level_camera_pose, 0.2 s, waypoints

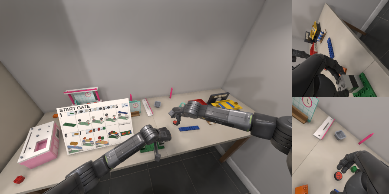R 198 552 474, 0 100 0, -18 0 98, 49, tips 15 15 124, 24 79 125, 7 78 125, -10 40 66, -22 39 59. L 104 622 372, -8 92 38, -97 1 -23, 26, tips 14 -25 124, 24 -65 125, 6 -66 125, -10 -43 56, -22 -42 51. Base. Camera 1485, 0 60 80, 100 0 0
R549638369500600500482500598049t500500500i500500500m500500500r500500500l500500500 L526656343492592538403501477026t500500500i500500500m500500500r500500500l500500500 B500500500

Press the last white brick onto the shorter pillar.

R549638369500600500483500598048i500499500 L525656343491593536403500478011t502493498i500504499m501503499r500501500
